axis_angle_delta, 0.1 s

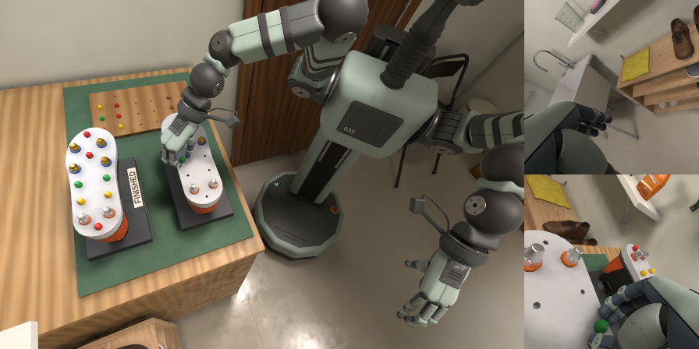R 454 -404 186, 0 0 -100, 94 -33 0, 19, tips 12 22 104, 20 54 105, 5 54 105, -8 35 50. L 545 136 249, 0 0 -100, -100 0 0, 81, tips 13 10 103, 18 -89 104, 3 -89 105, -11 -90 102. Base. Camera 750 -158 737, -53 -8 -84, -38 91 15

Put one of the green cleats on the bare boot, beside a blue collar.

right position: 0.0 0.0 0.6; rotation: -0.49 -0.86 0.14 0.1; gripper: 2.8; thumb: 0.1 -0.5 0.0; index: 0.0 0.3 0.0; middle: 0.0 0.4 0.0; ring: 0.0 -0.1 0.3
left position: 0.0 0.0 0.0; rotation: 0.16 -0.96 -0.24 0.1
base: 0.0 0.0 0.0
